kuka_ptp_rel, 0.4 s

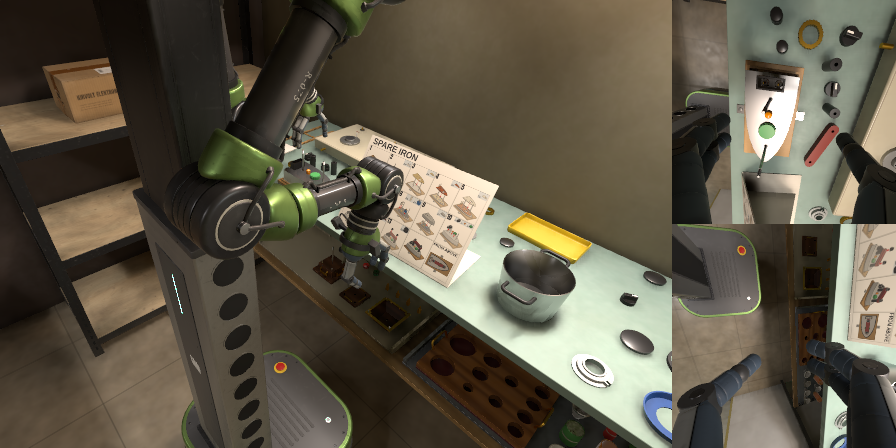R joints -3 -48 130 0 -104 1, 161 -217 164, 31 1 -95, 95 4 31, 49, tips 0 -34 146, 12 32 147, -12 32 147. L joints 24 0 100 16 -62 156, 498 377 180, 0 0 -100, 100 4 0, 116, tips 0 67 145, 12 -66 146, -12 -66 146. Torso joints 839. Base. Camera -364 -641 775, 57 58 -59, 73 -68 4

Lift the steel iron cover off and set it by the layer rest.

R: GRIP(49.5)
L: PTP_REL {A1 -1.53, A2 -3.09, A3 -5.68, A4 1.36, A5 8.64, A6 -2.68}
L: GRIP(116.1)
